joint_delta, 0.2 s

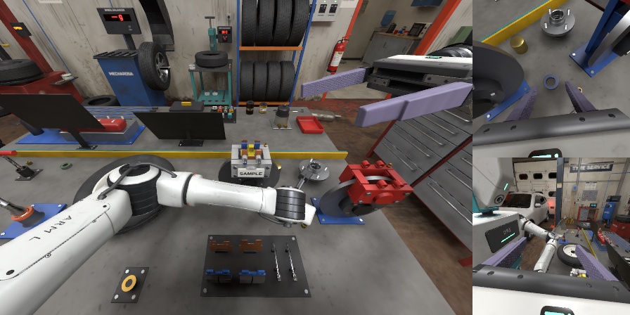R joints 53 47 -14 98 -42 89 -35, 392 -147 1267, -18 97 -17, 98 16 -13, 128. L joints 71 -5 -97 89 -141 74 72, 445 -176 864, 48 -27 -84, -51 -86 -1, 74. Torso joints 392. Base. Head 0 43. Camera 153 0 1367, 73 0 -68, 0 -100 0

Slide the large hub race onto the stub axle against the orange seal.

R499500500500500500500500 L492500496480495477489500 B500500500
